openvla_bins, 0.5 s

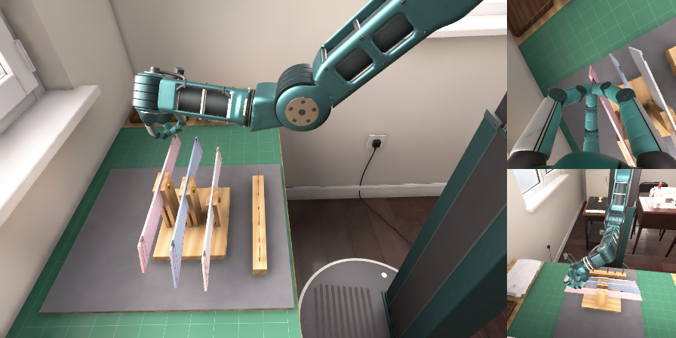R -215 -102 779, 0 39 92, 51 79 -33, 0, tips 0 -8 152, 8 5 152, -7 4 152. Base. Camera 649, -4 -74 -68

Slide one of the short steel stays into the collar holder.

128 132 136 127 135 125 0 128 128 128 128 128 128 128 128 128 128 128 128
